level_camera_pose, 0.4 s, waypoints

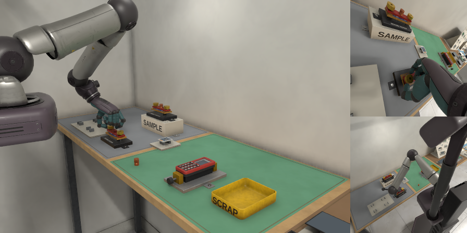R -261 337 1101, -1 100 0, 99 1 -14, 19, tips 17 23 107, 17 71 108, 6 43 74, -10 41 66, -21 39 60. Base. Camera 379, 0 25 97, 100 1 0
R435584525499600500599501486019t500500500i500500500m500500500r500500500l500500500 B500500500

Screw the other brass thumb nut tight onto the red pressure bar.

R435584525500600499564501577019t501500500i500500499m499500500l501500499 B501501500
